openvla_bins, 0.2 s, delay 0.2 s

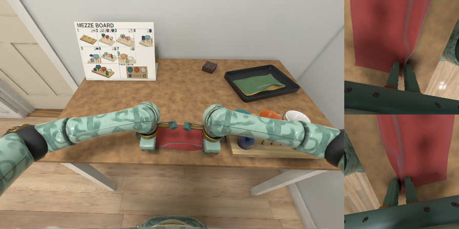R 133 132 571, 1 56 83, 3 -83 56, 15. L -78 124 577, 1 56 83, -5 83 -56, 13. Base. Head 0 52. Camera 543, 0 -62 -78

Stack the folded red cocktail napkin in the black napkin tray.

128 127 128 127 128 128 22 128 128 129 128 128 128 16 128 128 128 128 128
